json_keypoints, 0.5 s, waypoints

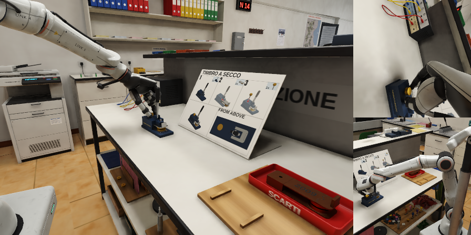R 580 371 77, 34 -36 -87, 72 69 -1, 13, tips 21 42 177, 22 89 178, 9 62 106, -14 57 94, -30 56 84. Base. Camera 363 -491 323, 35 89 -29, 93 -37 -1
{"arm": {"points": [539.1, 415.1, 180.6, 568.5, 360.0, 76.8, 592.1, 382.8, 76.6], "thumb": [21.2, 41.6, 176.5], "index": [21.6, 89.3, 177.8], "middle": [8.7, 62.1, 105.7], "ring": [-14.0, 56.9, 93.8], "little": [-30.1, 56.0, 84.1]}, "base": [0.0, 0.0, 0.000]}

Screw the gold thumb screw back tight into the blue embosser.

{"arm": {"points": [519.7, 406.2, 181.3, 564.5, 363.7, 77.2, 579.9, 392.2, 77.2], "thumb": [21.7, 42.1, 176.8], "index": [21.6, 91.0, 178.1], "middle": [8.6, 62.2, 105.8], "ring": [-14.0, 56.9, 93.9], "little": [-29.7, 56.0, 84.1]}}
